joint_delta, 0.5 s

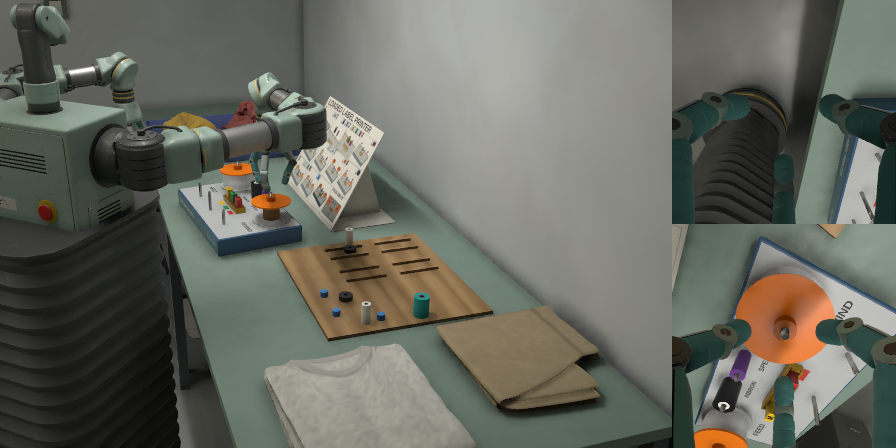R joints 92 36 -89 88 -126 111 61, 557 -207 161, 2 0 -100, -70 71 -1, 57, tips 0 -37 146, 32 18 146, -31 18 146. L joints 92 37 -88 74 -127 114 -13, 596 272 164, 0 0 -100, 98 -21 0, 61, tips 0 39 146, 33 -19 146, -34 -19 146. Torso joints 371. Base. Camera -1123 -1146 866, 84 38 -40, 41 -91 0

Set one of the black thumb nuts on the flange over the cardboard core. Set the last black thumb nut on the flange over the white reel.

R504495497489508509489504t500499500i502501500m498501500 L500500500500500500500501t500500500i500500500m500500500 B500500499
